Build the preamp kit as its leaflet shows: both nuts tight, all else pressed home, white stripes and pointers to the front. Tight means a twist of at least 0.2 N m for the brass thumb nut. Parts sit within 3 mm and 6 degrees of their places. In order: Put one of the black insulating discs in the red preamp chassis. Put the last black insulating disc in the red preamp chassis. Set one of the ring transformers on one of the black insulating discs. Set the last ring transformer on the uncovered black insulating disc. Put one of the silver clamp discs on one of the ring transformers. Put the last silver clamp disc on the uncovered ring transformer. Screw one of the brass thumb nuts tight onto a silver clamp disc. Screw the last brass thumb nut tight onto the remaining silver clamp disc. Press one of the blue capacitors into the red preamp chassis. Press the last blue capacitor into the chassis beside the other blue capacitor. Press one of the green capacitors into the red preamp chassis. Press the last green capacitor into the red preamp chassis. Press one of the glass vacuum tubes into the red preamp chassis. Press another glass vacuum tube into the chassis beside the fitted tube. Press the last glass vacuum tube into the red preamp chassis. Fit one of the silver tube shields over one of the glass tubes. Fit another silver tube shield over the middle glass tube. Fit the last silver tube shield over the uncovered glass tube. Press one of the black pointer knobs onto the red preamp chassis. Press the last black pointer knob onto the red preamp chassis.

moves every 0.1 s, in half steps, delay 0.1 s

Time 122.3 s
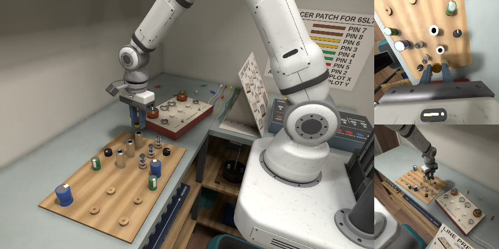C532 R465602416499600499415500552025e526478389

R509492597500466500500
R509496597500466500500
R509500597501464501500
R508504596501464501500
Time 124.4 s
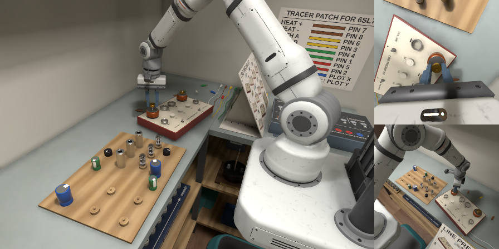C532 R470609466500600500400500494025e524492418

hold
R500506500
R500512500
R500514500
R501510499
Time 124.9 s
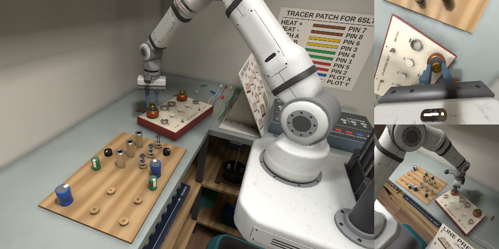C532 R470611466500600500400500494025e523493418

R501506499
hold
hold
R500504497500546500500
R500504500500594500500
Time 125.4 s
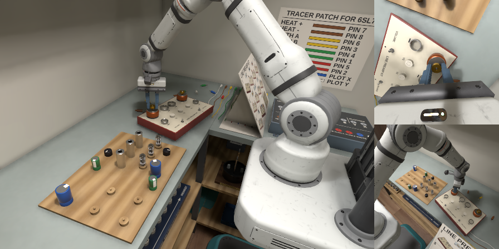C532 R470612466500600500400500494024e523494418

R501502499500610500500
R501502499500612500500
R500502497500612500500
R500502497500612500500
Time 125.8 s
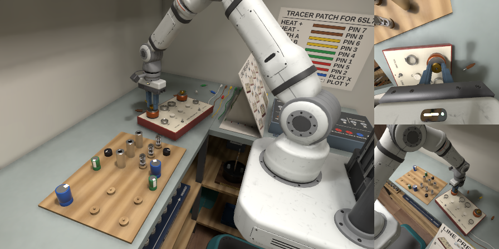C532 R470612466500600500423500564024e523493418

R500502497500610500500
R500502497500610500500
R500502497500610500500
R500502497499612499500
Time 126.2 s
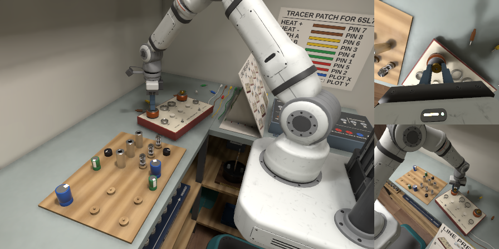C532 R470612466500600500495499600024e523493418

R500502497499612499500
R500502497500610500500
R500502497500610500500
R499502499500612500500
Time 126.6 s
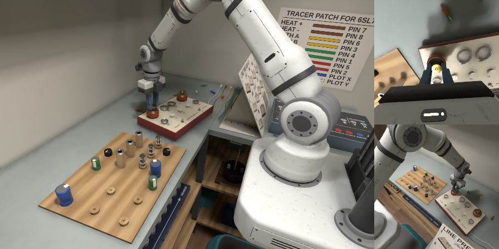C532 R470612466500600500571500571024e523493418

R499500499500612500500
R499500499500610500500
R499500499500610500500
R499500499500612500500
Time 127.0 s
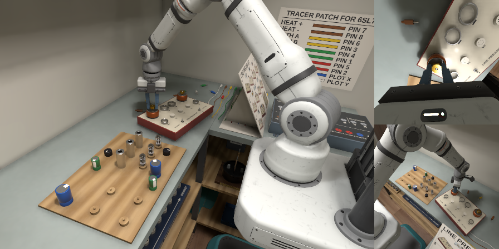C532 R470612466500600500600500495024e523494418

R499500499500612500500
R499500499500610500500
R499500499500610500500
R500500500500610500500
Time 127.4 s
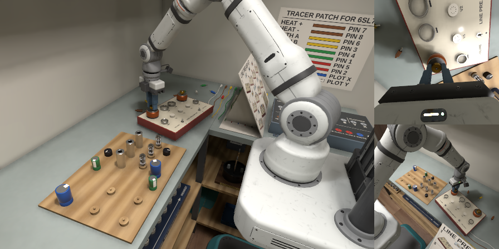C532 R470612466500600500563500423024e523494418

R500500500500610500500
R500500500500606500500
R501500499500574500500
R501500499501538499500
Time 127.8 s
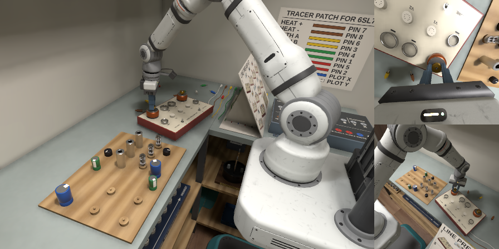C532 R470612466500600500487500401024e523494418

R501500499501516499500
R501500499500504500500
hold
hold
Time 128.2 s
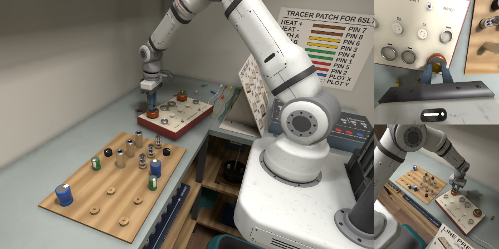C532 R470612466500600500470500405024e523494418

R501500499500500500510
R501500499500500500508
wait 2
R500498500500490500500
R500498500500452500500
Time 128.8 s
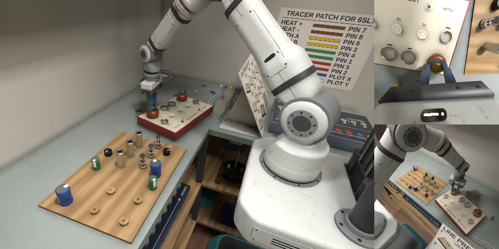C532 R470612466500600500469500405032e523494418

R500500500500412500500
R500500500500394500500
R500500500500390500500
R500500500500388500500
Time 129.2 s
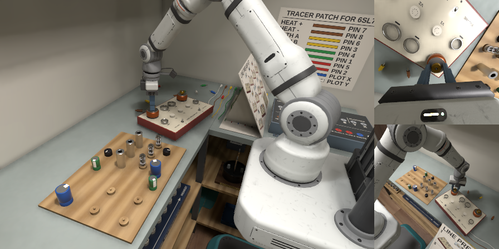C532 R470612466500600500524500403032e523494418

R500500500500388500500
R500500500499390501500
R500500500499390501500
R501498501500390500500
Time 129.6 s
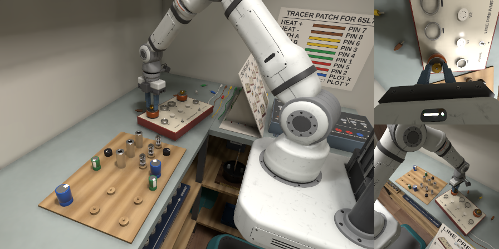C532 R470612466500600500588500452032e523494418

R501498499500390500500
R500500500500388500500
R500500500500388500500
R500500500500390500500
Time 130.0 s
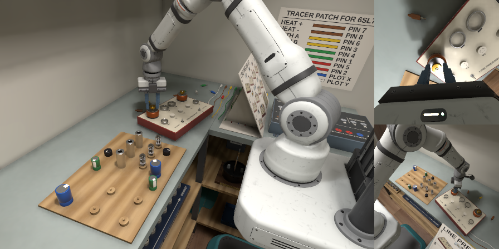C532 R470612466500600500594500533032e523494418

R501500499500390500500
R501500499500390500500
R500500500500390500500
R500498500500388500500
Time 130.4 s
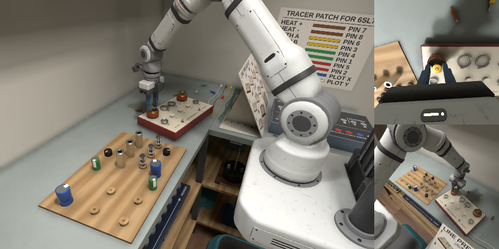C532 R470612466500600500539500592032e523494418

R500500500500388500500
R500500500500390500500
R500500500500390500500
R500498500500390500500
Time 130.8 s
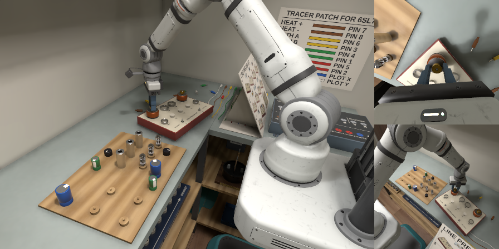C532 R470612466500600500458500591032e523494418

R500498500500388500500
R500500500499388501500
R500500500499390501500
R501500501500390500500
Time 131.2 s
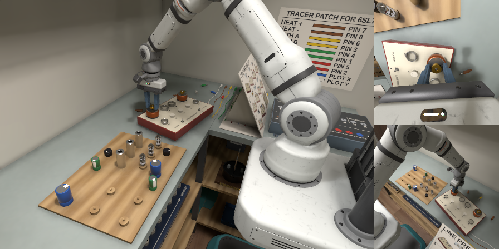C532 R470612466500600500405500530032e523494418

R501500499500396500500
R501500499500426500500
R500500500500462500500
R500498500500486500500
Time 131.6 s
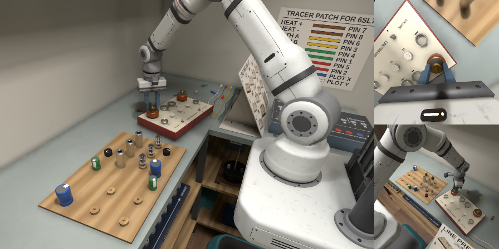C532 R470612466500600500408500460032e523494418

hold
hold
R500500500500500500486
hold
hold
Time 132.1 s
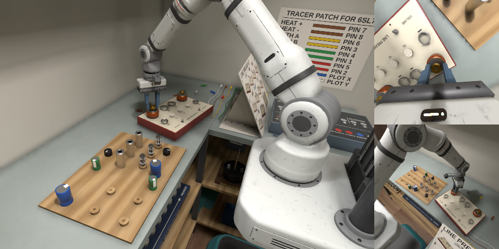C532 R470612466500600500411500454032e523494418

hold
hold
hold
R499500499500508503500
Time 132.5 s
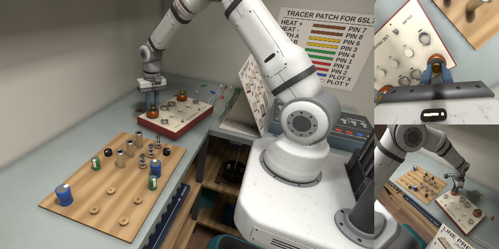C532 R470612466501600500411500454024e523494418

R499500499501546501490
R499500499500588500500
R499500499500606500500
R500500500500610500500
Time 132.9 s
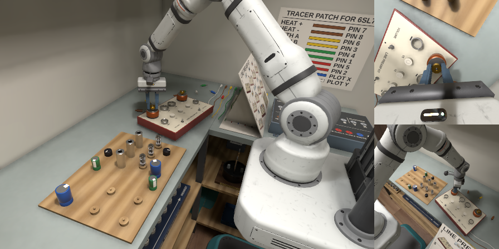C532 R470612466500600500400500496023e523494418

R500500500500612500500
R500500500500612500500
R500500500500610500500
R500500500500610500500
